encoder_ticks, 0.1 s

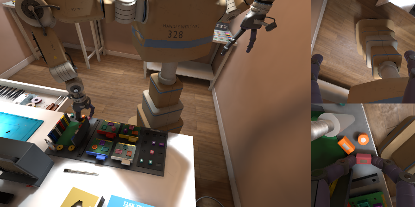R joints 70 92 -131 107 -30 -14 -32, 123 -531 31, 0 0 -100, -62 79 0, 22, tips 0 -18 146, 0 20 147. L joints 143 20 -103 119 -69 46 -78, 281 144 438, 0 0 -100, 0 -100 0, 126, tips 0 75 146, 0 -74 147. Torso joints 567. Base. Camera 682 -431 689, -61 33 -72, 38 92 11
2847,3094,559,3263,1711,1889,1686,22,0,-18,146,0,20,147,3679,2271,873,3399,1266,2570,1162,126,0,75,146,0,-74,147,567,0,0,2048

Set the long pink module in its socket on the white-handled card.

2869,3144,602,3301,1642,1883,1677,14,0,-13,144,0,11,144,3679,2271,874,3399,1267,2570,1162,126,0,75,146,0,-74,147,567,0,0,2048
